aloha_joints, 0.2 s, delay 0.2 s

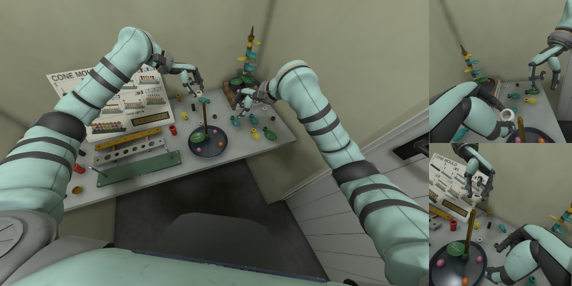R joints 53 29 -26 106 85 -100 72, 501 -20 217, -18 38 -91, 91 42 0, 19, tips 13 18 105, 13 61 105, 5 37 62. L joints 62 50 -32 89 119 -84 40, 540 121 260, -31 -43 -85, -81 59 0, 11, tips 13 -22 105, 13 -54 106, 5 -37 53. Torso joints 259. Base. Camera 126 9 573, 55 8 -83, 12 -99 -1
[1.082, 0.878, -0.556, 1.554, 2.082, -1.471, 0.695, 0.14, 0.013, -0.022, 0.105, 0.013, -0.054, 0.106, 0.005, -0.037, 0.053, 0.933, 0.498, -0.453, 1.853, 1.486, -1.739, 1.249, 0.23, 0.013, 0.018, 0.105, 0.013, 0.061, 0.105, 0.005, 0.037, 0.062, 0.259, 0.000, 0.000, 0.000]

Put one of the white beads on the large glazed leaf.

[1.068, 0.878, -0.564, 1.605, 2.043, -1.442, 0.728, 0.00, 0.013, -0.033, 0.101, 0.014, -0.043, 0.102, 0.005, -0.038, 0.053, 0.933, 0.497, -0.453, 1.852, 1.486, -1.739, 1.248, 0.23, 0.013, 0.017, 0.105, 0.013, 0.061, 0.105, 0.005, 0.037, 0.062, 0.259, 0.000, 0.000, 0.000]
